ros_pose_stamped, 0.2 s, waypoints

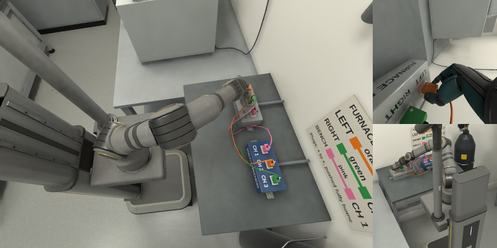R 568 241 78, 64 1 -77, -2 100 0, 14, tips 13 21 104, 13 56 106, 6 38 51. Base. Camera 305 -212 732, -3 43 -90, 99 -10 -8
pose: {position: {x: 0.5684, y: 0.2414, z: 0.0775}, orientation: {x: -0.010, y: 0.939, z: 0.001, w: 0.343}}
gripper: {position: 0.0140}
thumb: {thumb_x: 0.0133, thumb_y: 0.0206, thumb_z: 0.1038}
index: {index_x: 0.0126, index_y: 0.0560, index_z: 0.1057}
middle: {middle_x: 0.0055, middle_y: 0.0382, middle_z: 0.0514}
base: {forward: 0.0000, left: 0.0000, turn_left: 0.000}

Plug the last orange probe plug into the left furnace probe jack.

pose: {position: {x: 0.5485, y: 0.2435, z: 0.1175}, orientation: {x: -0.010, y: 0.939, z: 0.008, w: 0.344}}
gripper: {position: 0.0266}
thumb: {thumb_x: 0.0133, thumb_y: 0.0108, thumb_z: 0.1040}
index: {index_x: 0.0126, index_y: 0.0679, index_z: 0.1048}
middle: {middle_x: 0.0055, middle_y: 0.0372, middle_z: 0.0564}
base: {forward: 0.0008, left: 0.0006, turn_left: 0.001}
